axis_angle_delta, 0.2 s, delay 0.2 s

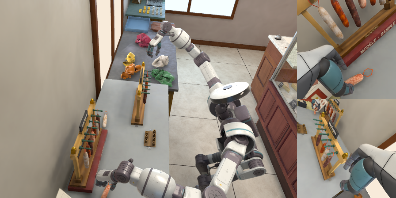R 655 -604 344, 1 0 -100, 77 64 0, 37, tips 22 29 153, 30 87 155, 6 86 154. L 865 497 76, 0 0 -100, -97 23 0, 31, tips 21 -22 153, 22 -94 155, 9 -54 92. Base. Camera 685 1245 1332, -1 -78 -62, -100 -5 8

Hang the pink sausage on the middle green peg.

right position: 0.0 0.0 0.0; thumb: 0.0 0.0 0.0; index: 0.0 0.0 0.0; middle: 0.0 0.0 0.0
left position: 0.0 0.0 -0.8; rotation: 0.89 -0.45 0.02 0.1; gripper: 3.1; thumb: 0.0 0.0 0.0; index: 0.0 0.0 0.0; middle: 0.0 0.0 0.0
base: 0.0 0.0 0.0
